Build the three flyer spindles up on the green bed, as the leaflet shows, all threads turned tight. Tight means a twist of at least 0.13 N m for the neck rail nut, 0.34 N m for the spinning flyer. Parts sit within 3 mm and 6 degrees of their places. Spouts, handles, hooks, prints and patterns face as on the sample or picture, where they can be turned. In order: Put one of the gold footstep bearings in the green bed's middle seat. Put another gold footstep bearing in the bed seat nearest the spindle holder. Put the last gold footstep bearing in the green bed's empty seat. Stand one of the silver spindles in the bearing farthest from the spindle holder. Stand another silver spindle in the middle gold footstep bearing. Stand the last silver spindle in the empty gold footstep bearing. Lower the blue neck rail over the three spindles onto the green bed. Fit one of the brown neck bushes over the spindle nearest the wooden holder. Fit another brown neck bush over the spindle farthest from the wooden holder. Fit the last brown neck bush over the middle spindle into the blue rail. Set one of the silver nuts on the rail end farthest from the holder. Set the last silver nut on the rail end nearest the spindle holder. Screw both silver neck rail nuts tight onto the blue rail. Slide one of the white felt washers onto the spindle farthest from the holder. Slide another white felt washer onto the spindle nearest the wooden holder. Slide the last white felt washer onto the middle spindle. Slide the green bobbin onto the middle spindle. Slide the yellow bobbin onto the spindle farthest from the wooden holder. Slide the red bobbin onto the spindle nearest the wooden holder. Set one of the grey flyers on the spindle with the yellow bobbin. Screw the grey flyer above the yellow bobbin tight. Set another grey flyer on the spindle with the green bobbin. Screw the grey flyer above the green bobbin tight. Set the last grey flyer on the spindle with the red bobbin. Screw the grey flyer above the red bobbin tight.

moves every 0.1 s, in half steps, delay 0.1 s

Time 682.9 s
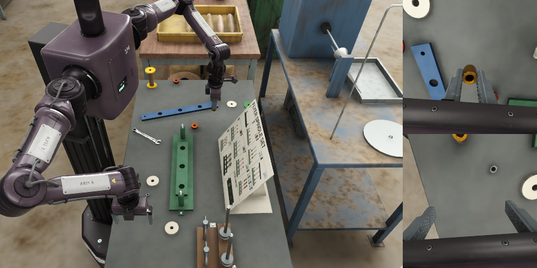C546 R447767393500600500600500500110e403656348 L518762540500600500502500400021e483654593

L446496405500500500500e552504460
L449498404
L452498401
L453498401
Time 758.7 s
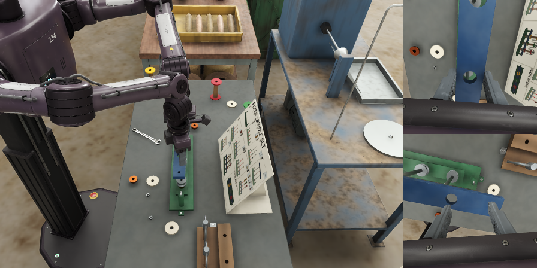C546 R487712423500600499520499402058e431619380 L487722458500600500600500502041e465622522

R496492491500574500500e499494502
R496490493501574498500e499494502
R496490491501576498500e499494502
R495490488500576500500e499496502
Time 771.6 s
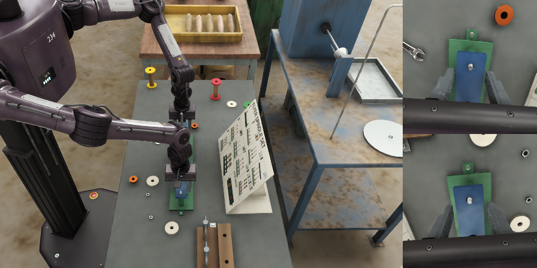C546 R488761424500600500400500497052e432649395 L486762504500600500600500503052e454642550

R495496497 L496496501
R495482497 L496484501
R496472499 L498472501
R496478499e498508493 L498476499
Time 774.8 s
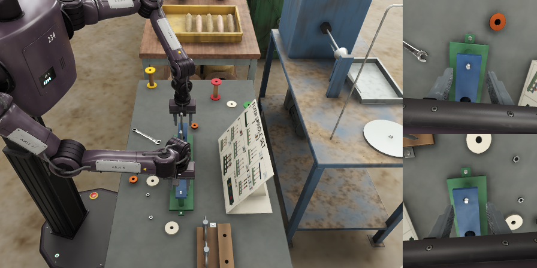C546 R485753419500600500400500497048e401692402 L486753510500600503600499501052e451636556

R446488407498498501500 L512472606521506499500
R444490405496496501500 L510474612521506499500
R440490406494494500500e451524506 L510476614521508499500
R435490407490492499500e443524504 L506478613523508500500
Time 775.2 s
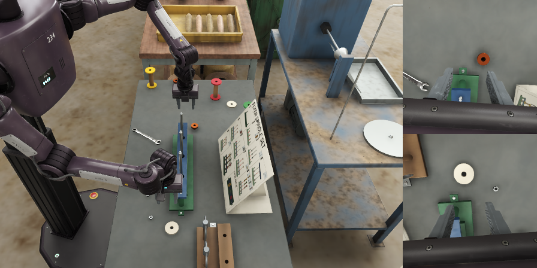C546 R474750399500600498400500495048e390698403 L489747533501598518600500497052e445633563

R431490410488488499500e441522495 L501480614523506498500
R426492410484484498500e434520483 L495482614523506498500
R423496422480480497500e424520468 L487494612523508498500e466510528
R424500437476476496500e410516448 L479506610523508498500e464518528
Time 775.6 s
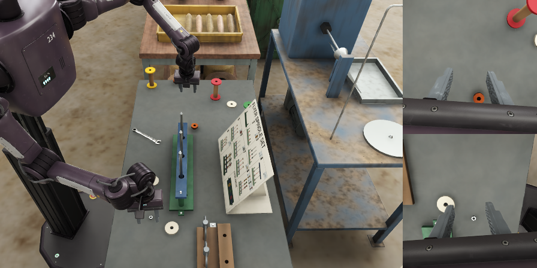C546 R458749380502599487401501485048e374703401 L490743559504594534600499491052e438633569

R430504459472474495500e406504424 L470520608521508497500e467516522
R440506478473472493500 L467530603521508497500e473514518
R450508495475472492500 L463540596521506497500e480516511
R457508507478474490500 L463544587522506495500e481522510
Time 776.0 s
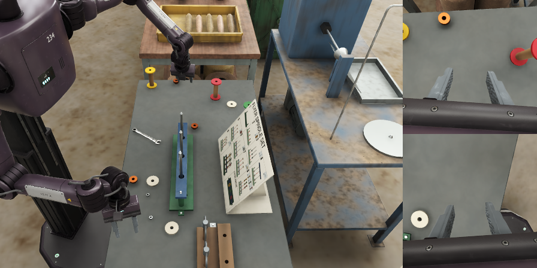C546 R444749372512594469406500465048e355701380 L484749583507587549599500485052e432636574

R464510518480478491500 L465542578520506495500
R471512523484480492500 L470536567518506496500
R475510526486482490500 L474534559513506497500
R477512531486484490500 L474530551511504497500
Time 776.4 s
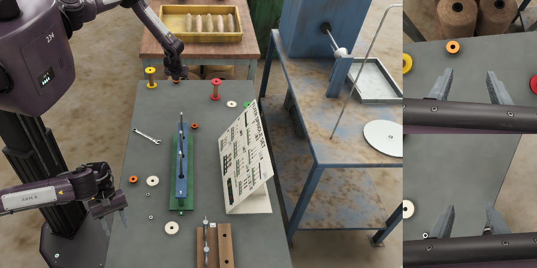C546 R437751376523588459413500451048e354689357 L478757598511580559598500481052e430639574

R479512540488486491500 L477526541511504497500e496518499
R480512546490486491500 L480522536509504498500
R480516553489484493500 L481522534509504498500
R481520574487484493500 L481522532509504498500
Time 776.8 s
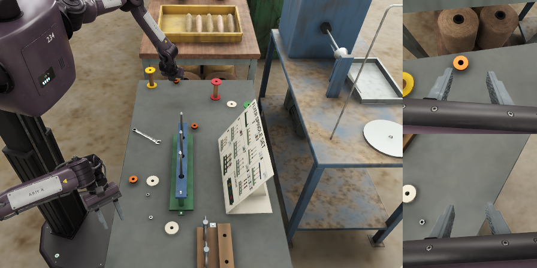C546 R433754385534582454419501442048e367677345 L473764608515575565598500478052e429643574

R484524593488484491500e587522547 L482518528507502498500e499522496
R489524605490484491500 L489510518
R493522608491488494500 L495502505502500499500
R496522611495490495500e548544585 L499496498
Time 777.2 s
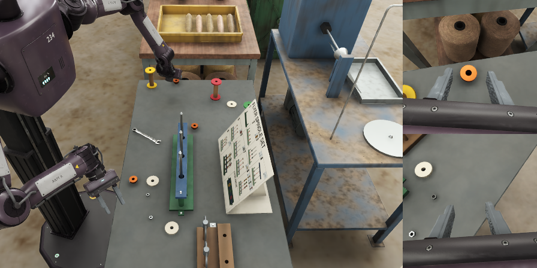C546 R431759407546574451427500431048e388684359 L470768614517571568597500477052e430647573

R501522608497492495500e546534586 L497496497
R506522605497496495500e535534594
R504520602499496498500e525530595
R507516593e517522587
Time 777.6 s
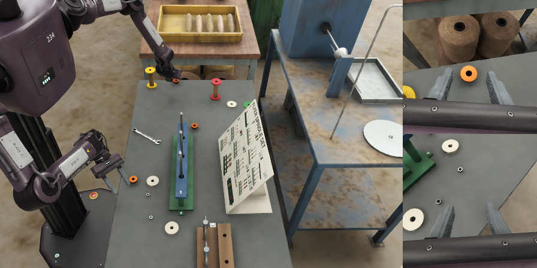C546 R432764431550571451430500428048e396691379 L470768614517571569597500477052e429647573

R506514578500498500500
R504512563
R504510549
R501504527
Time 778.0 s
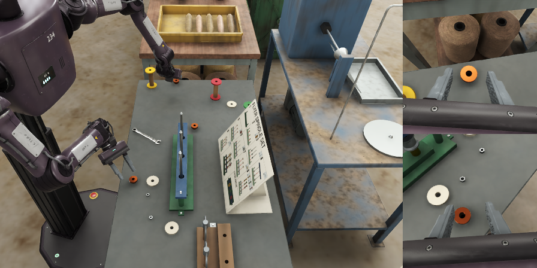C546 R434767447551570451431499428048e397694394 L470768614517571569597500477052e429647573

hold
hold
hold
hold
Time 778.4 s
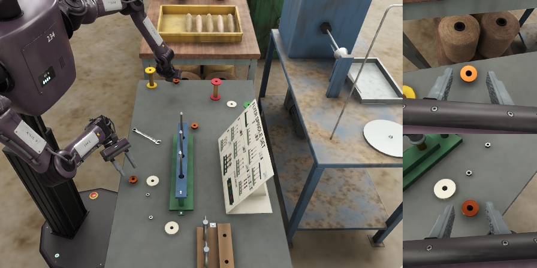C546 R434768450551571451431500428048e397694395 L470768614517571569597500477052e429647573

R498500499
R501502498
hold
R501500498
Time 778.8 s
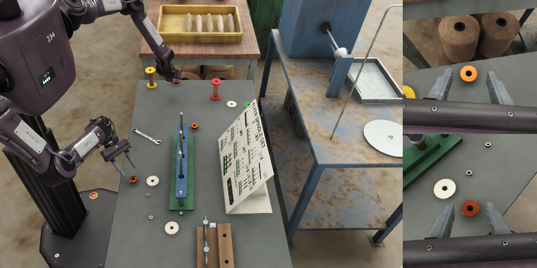C546 R434768450551571451431500427048e398694395 L470768614517571569597500477052e429647573

hold
hold
R504506493
R509516488
R515528483
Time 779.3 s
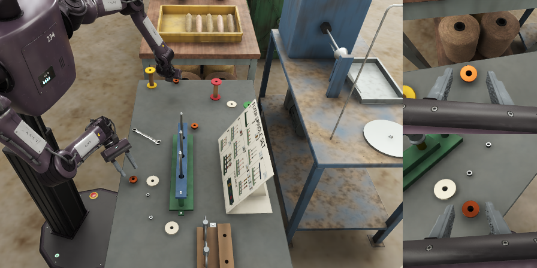C546 R435769449551571451431500427048e398694395 L470768614517571569597500477052e429647573

R514534485
R509530490
R501520496
R496510499
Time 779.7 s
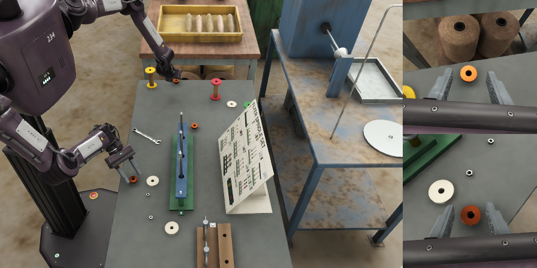C546 R438776446551571451431499427048e399693396 L470768614517571569597500477052e429647573

hold
hold
R498498499502500499460
R499498498501500498460
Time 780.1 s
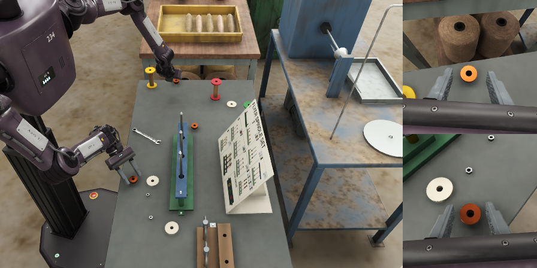C546 R438777446551571451431500427048e399693396 L470768614517571569597500477052e429647573

R499498498500500500460
hold
R498500499
R498500499500500500463
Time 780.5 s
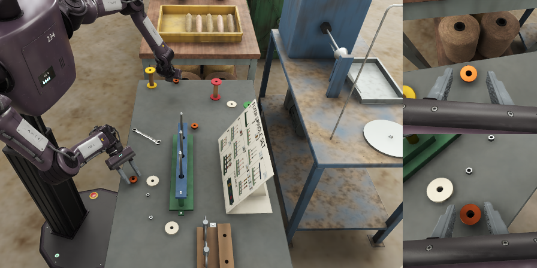C546 R438777446551571451431500427037e399693396 L470768614517571569597500477052e429647573

hold
hold
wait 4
R498486499
R501468498
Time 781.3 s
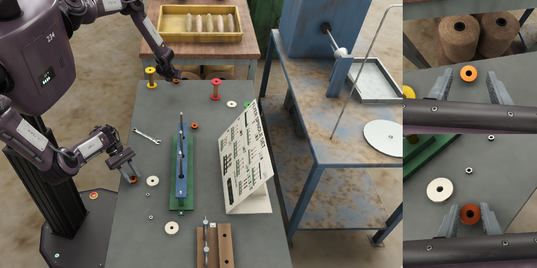C546 R438777446551571451431500427033e399693396 L470768614517571569597500477052e429647573

R514444495500496500500
R527426493500490500500
R546416491499484498500
R558414490499480498500
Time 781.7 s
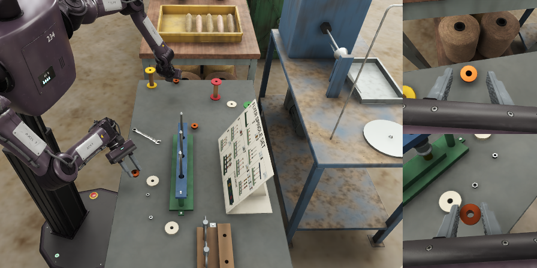C546 R442764446554571455435500424033e400692390 L470768614517571569597500477052e429647573

R563412489500478500500
R563410489500478500500
R563410489500478500500
R563410489501478498500
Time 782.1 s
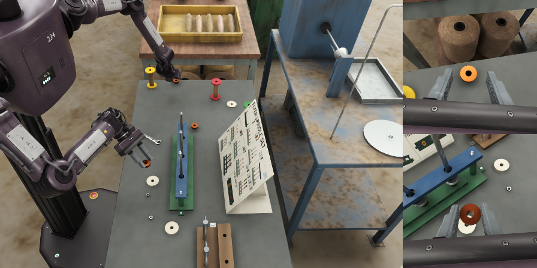C546 R459742443561571465451500413033e403686378 L470768614517571569597500477052e429647573

R560412491501478498500
R562412491498478499500
R558416490498480499500
R552424491500482500500
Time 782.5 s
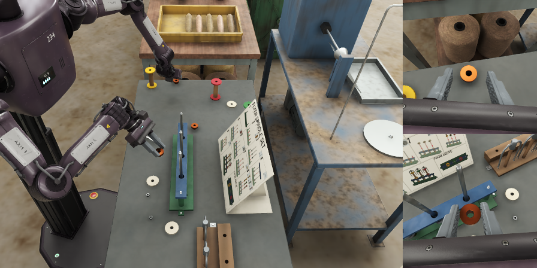C546 R472723441566571475466500406033e402685375 L470768614517571569597500477052e429647573

R537444493501486498500
R522464495501490498500
R509482496
R501494498
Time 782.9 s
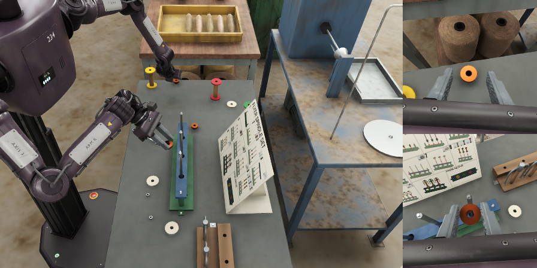C546 R479714440568571481473500404033e401686375 L470768614517571569597500477052e429647573

hold
hold
R510498494
R525498492
R540498488
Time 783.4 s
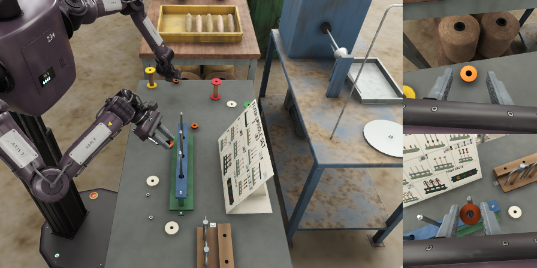C546 R481714440568571481473500404033e403685375 L470768614517571569597500477052e429647573

R547502487
R532510490
R510516494
R499518498
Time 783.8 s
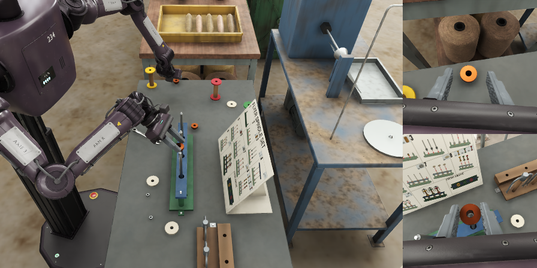C546 R489716438568571481473500404033e407680374 L471768614517571569597500477052e429647573

R496520499
R496530499
R499542498
R498560499
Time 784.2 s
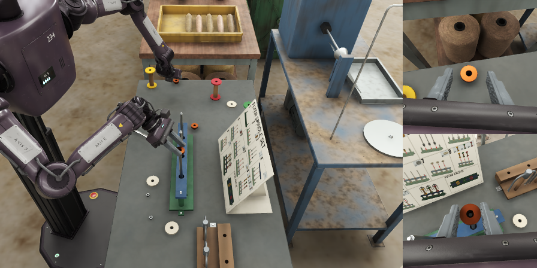C546 R489722438568571481473500404033e410677372 L470768614517571569597500477052e429647573

R496574499e519478499
R494580498
R494580498
R496576499
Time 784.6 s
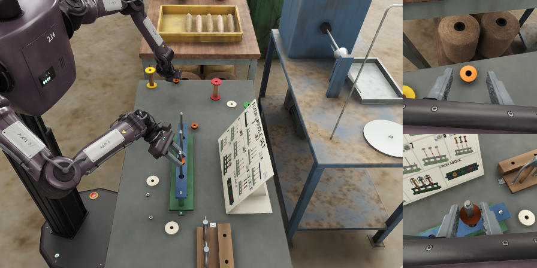C546 R489739438568571481473500404033e414672373 L470768614517571569597500477052e429647573

R497568497
R496548499
R496530499
R494522498
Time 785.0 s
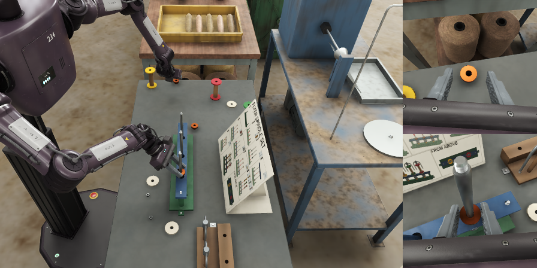C546 R489752438568571481473500404033e416672377 L470768614517571569597500477052e429647573

R494520498
R494522500
R492524500
R492526500
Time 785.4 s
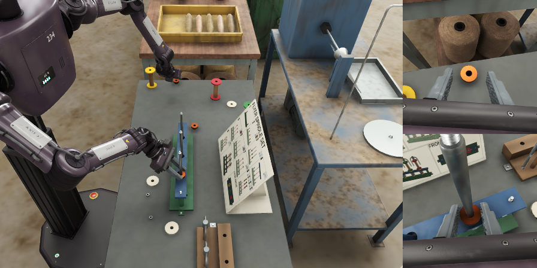C546 R489756438569570480473500404033e416673379 L470768614517571569597499477052e430647573

R492526500
R490526499
hold
hold
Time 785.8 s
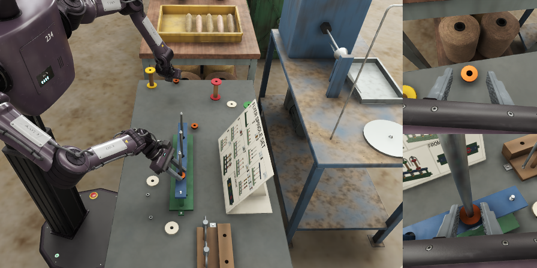C546 R489757438570569480472500404033e417673379 L470768614517571569597499477052e430647573

hold
R494514498501500502500
R496502499502500501500
R496500499
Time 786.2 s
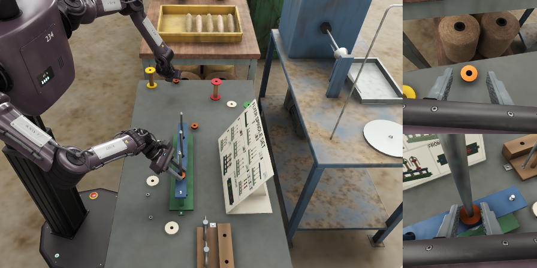C546 R489757438570568480472500404033e417672379 L470768614517571569597500477052e430647573

R496500499500500500512
hold
hold
R496498499
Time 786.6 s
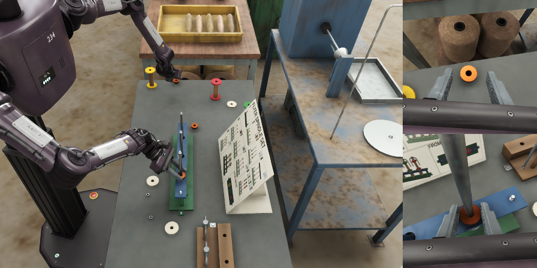C546 R489757438570568480472500404045e417672379 L470768614517571569597500477052e429647573

R496496499 L498498499500500500496
R489488501
R479480503 L498498499499500502500
R464470505501500502500
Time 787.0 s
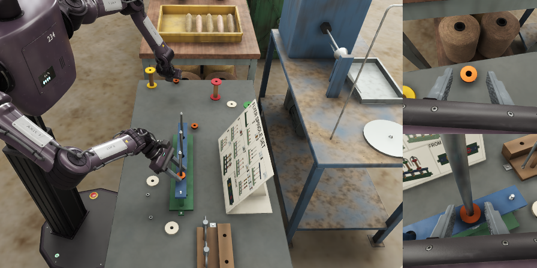C546 R487755438570568480472500404045e416672377 L470768614517571569597500477052e429647573

R454466502501500504500
R450482485504500509500
R451502467506500518500
R445518449507500527500 L499496498
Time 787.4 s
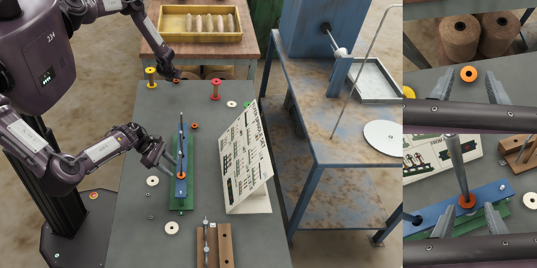C546 R478751437566573482472501404045e410674369 L470768615516571568597500477048e430647573

R439526434508500531500
R441530427510500534500
R449530425509500536500
R467530421509500536500
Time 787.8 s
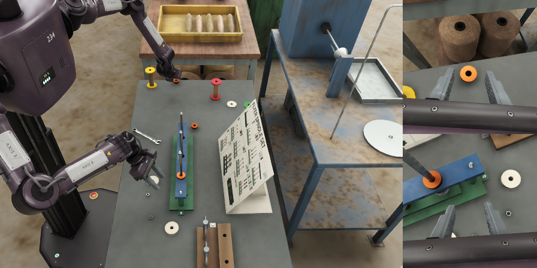C546 R465756423547588487472501404045e394681359 L471768614516571569597500477048e430647573

R484530417509500536500
R502528414509500536500
R514526415509500536500
R520522423508500533500
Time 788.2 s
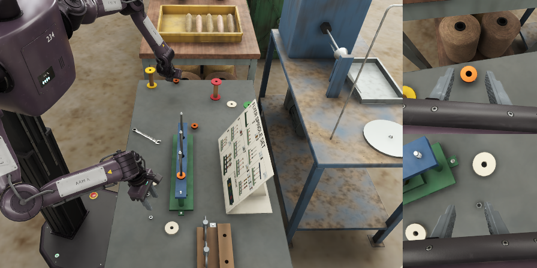C546 R463763405522597494472500404045e393680358 L471768614516571569597501477048e430647573

R522520433508500531500
R515512450507500522500
R508506469503500513500
R502502486500500506500
